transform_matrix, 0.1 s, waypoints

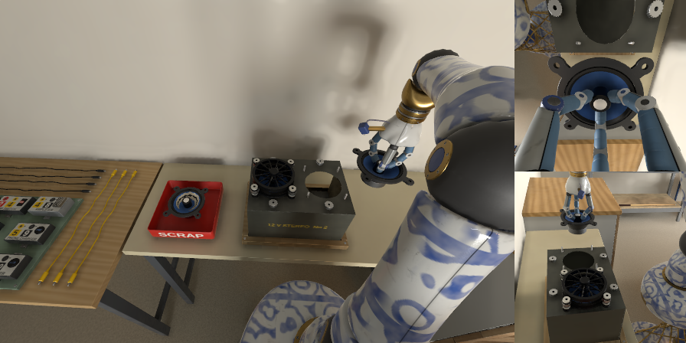R 471 -166 285, 1 0 -100, 87 -50 1, 25, tips 0 -20 146, 17 11 146, -18 11 146. Base. Camera 20 155 711, 69 4 -73, 5 -100 0
matrix: 0.498 0.867 0.008 0.471 0.867 -0.498 -0.004 -0.166 0.001 0.009 -1.000 0.285; gripper: 0.025; thumb: 0.000 -0.020 0.146; index: 0.017 0.011 0.146; middle: -0.018 0.011 0.146
base: 0.000 0.000 0.000

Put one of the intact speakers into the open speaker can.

matrix: 0.505 0.863 0.004 0.478 0.863 -0.505 0.005 -0.106 0.006 0.001 -1.000 0.295; gripper: 0.010; thumb: 0.000 0.006 0.131; index: -0.012 -0.007 0.124; middle: 0.013 -0.009 0.124
